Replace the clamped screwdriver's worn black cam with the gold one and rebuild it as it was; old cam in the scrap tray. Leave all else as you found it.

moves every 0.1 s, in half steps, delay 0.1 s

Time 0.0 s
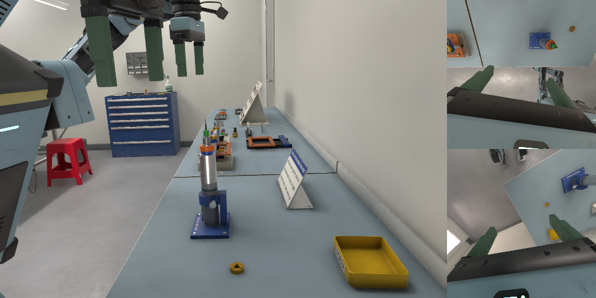C514 R473505361500600501527499596110e431469299 L480504466501600500474500403110e417472504

hold
B500502501
B501506503
B502512507
B503518510
B504523513
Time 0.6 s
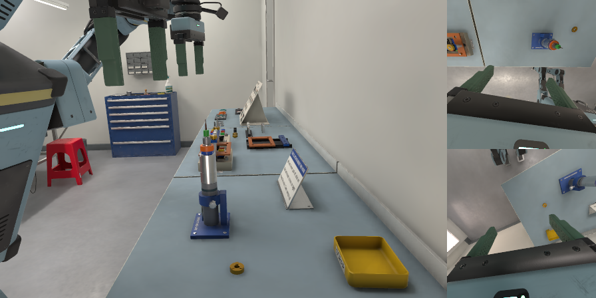C514 R475505367500600501525499597110e435469305 L480504472501600501476501403110e416472509

B504527516
B505531518
B505533519
B505535520
B505535520
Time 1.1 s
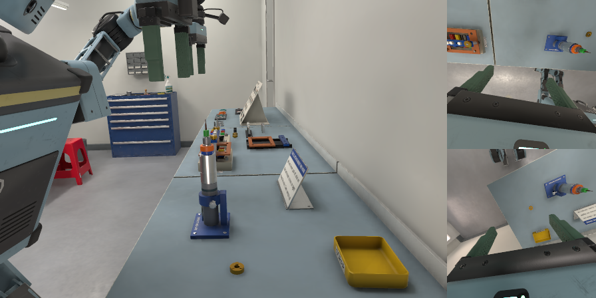C514 R482505388500600501519499598110e444469321 L481504493501600500482500402110e415472524

B506534519
B505533519
B505530517
B504527515
B503522513
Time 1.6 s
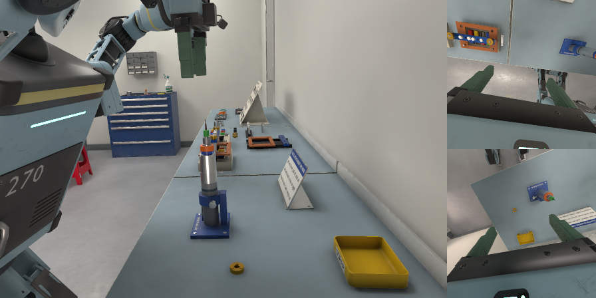C514 R488505413500600501512499599110e455469344 L480504518501600500489500401110e412472544

B503517510
B502511506
B501505503
hold
hold
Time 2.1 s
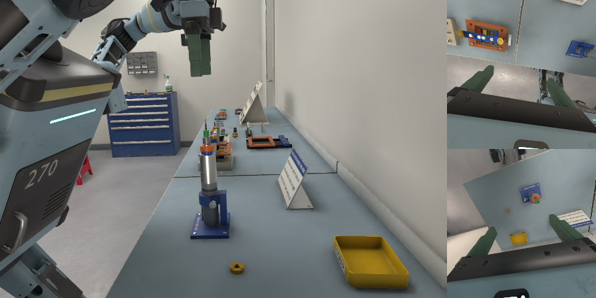C514 R490505423500600501509499600110e460469354 L479504528501600500491500400110e410472553

hold
hold
hold
hold
L497500501500498500500
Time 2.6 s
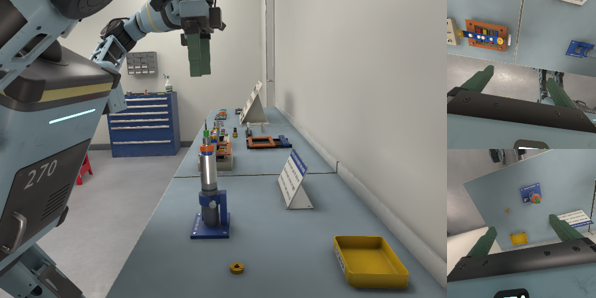C514 R490505422500600501509499600110e460469354 L479504527501600500491500400110e410472553

L495500504498494499500
L495502509496490498500
L494502511496488498500
L492502511496486500500
L489504512494482499500
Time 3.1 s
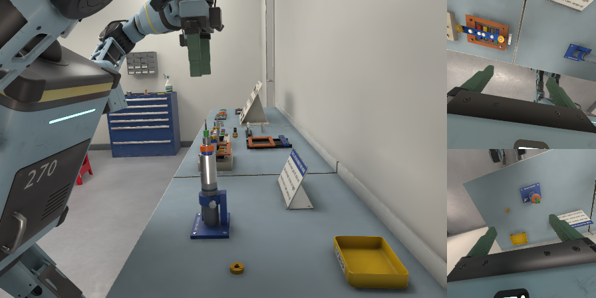C514 R490505422500600501509499600110e460469354 L477505529502600498499498400110e408474554

L488506514492478498500
L487506516492476498500
L487508516489476499500e485534519
L486510513489474499500e489542521
L489512512488472501500e490542519
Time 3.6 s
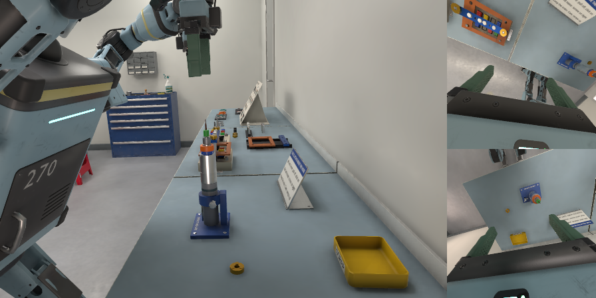C514 R490505422500600501509499600110e460469354 L474507533505599489523488403110e403483559

L490514510488470501500e491542518
L492514507486470501500e493544517
L494516503486470501500e498546517
L496516500485470503500e503548515
L498516495486472506500e509548514
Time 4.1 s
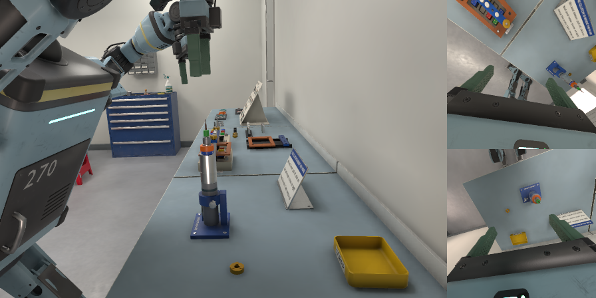C514 R490504422500600501509499600110e460469354 L472510535509597479547477415110e402493563

L500516491486472506500e514548512
L505514487487474507500e519546510
L508512481487474507500e527544508
L510510478489476508500e531540505
L512506473489476508500e537538504
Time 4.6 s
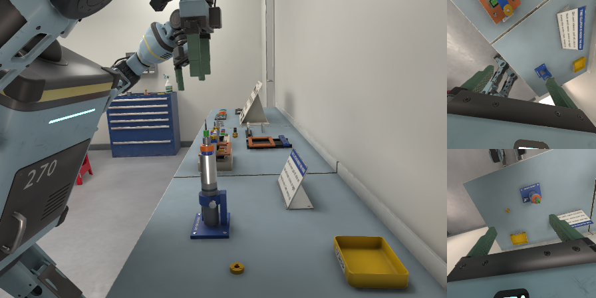C514 R490504422500600501509499600110e460469354 L473514531510594469569471433110e406506566

L513502468491478509500e545534501
L514498466493480508500e544524499
L515496465495480509500e546518495
L514490462498478508500e550514491
Re498498499 L516486461500478509500e550504491
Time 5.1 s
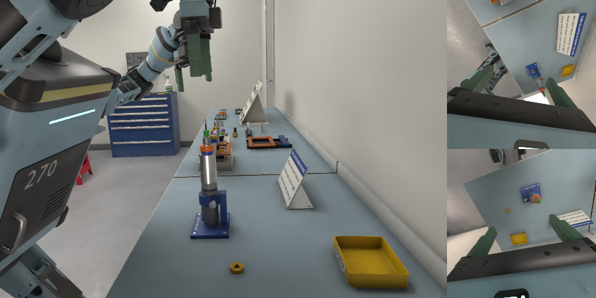C514 R490504422500600501509499600110e460469354 L477514522509593464583473451110e417514566

L528492452499504502500e558498486
Re500500500 L541498433501538494500e578492478
Re500500500 L541502424506562489500e581486471
L535500426509566487500e575478466
L529498429509562487500e567472464
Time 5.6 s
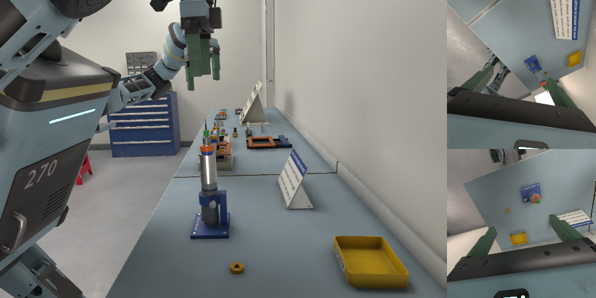C514 R490505422500600501509499600110e460469354 L485513506503594466566473430110e435513561

L524496431511558488500e558462463
L519496435513556489500e551462464
L515494442515552490500e546456461
L512494448516546491500e538458464
L511492454515542492500e531456464
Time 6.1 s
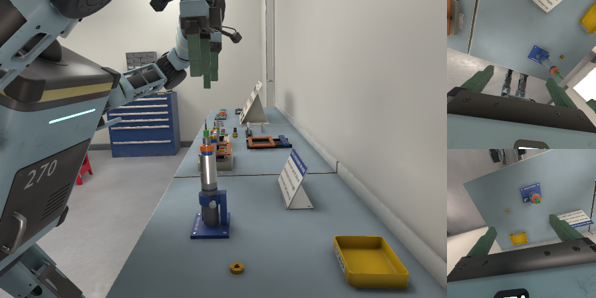C514 R490505422500600501509499600110e460469354 L491512488497598479518479404110e452503551

L507494461515538492500e525458466
L506494467513532493500e519462469
L504496471512528495500e515466472
L503496477512524495500e512468474
L503496481511520497500e510474478
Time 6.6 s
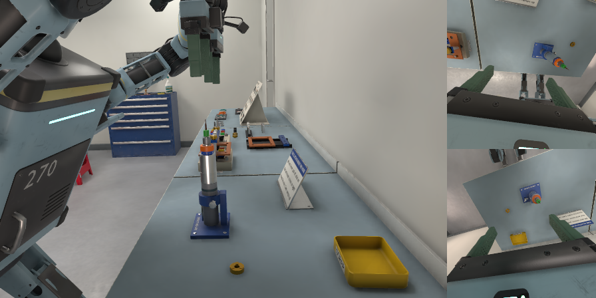C514 R490505422500600501509499600110e460469354 L493510479498600493485493401110e458492542

L503496486508516498500e505478482
L503498490506512497500e503482486
L501498494505508498500e502488492
hold
hold
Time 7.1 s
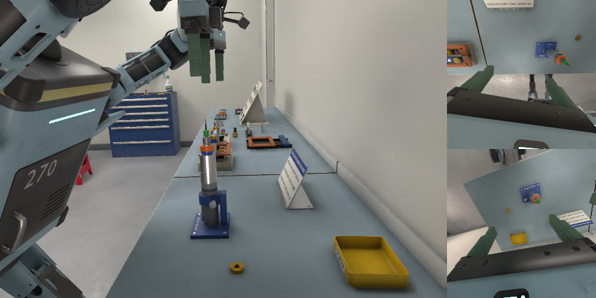C514 R490504422500600501509499600110e460469354 L494509476500600500473500404110e460486537

hold
hold
R499506486500506500495 L499506486
R496512469500512500484 L496512466
R494522444500522500500 L494522440
R492530425500530500488 L493530421500500500494
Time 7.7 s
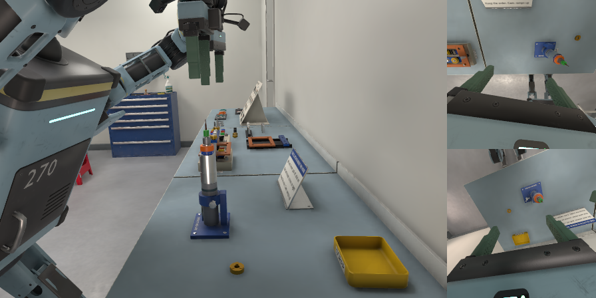C514 R490506418500600501516499599094e459470347 L493511471500600500473500404110e463486533

R490534417500532500500 L490534413e533488447
R488534416500534500488 L489534410500500500460e533488443
R488534416499534502500 L491530411500500500460e534490437
R490534417499534502489 L492524414498500499460e531492435
R490536417498534499500 L493518433498500499460e521494448
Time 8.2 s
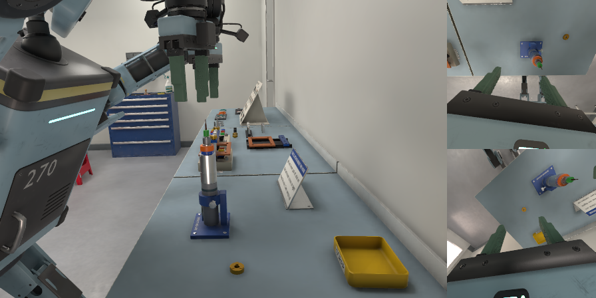C514 R487515397500600501543499590070e455472328 L491519449500600501473501404076e471483521

R490532422498530499495 L496510457500500500473e515498463
R491522441500524500500 L497502480e507498483
R496516461499516502500 Le500496496
R499508481
R500502496500502500500 L502500501
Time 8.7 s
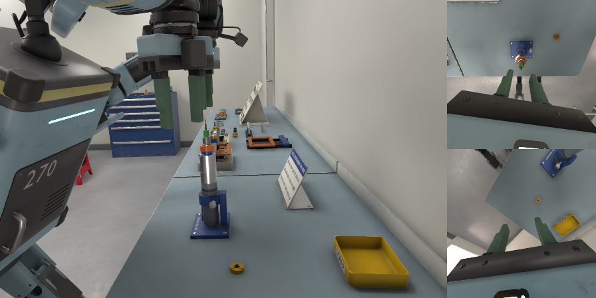C514 R484523379500600500564500577054e448477312 L490522438500600500474501404034e474482512

hold
hold
R500500500500532500500 L499514502
R500500500500566500500e499498502 L499532502
R500500500500578500500 L499556502
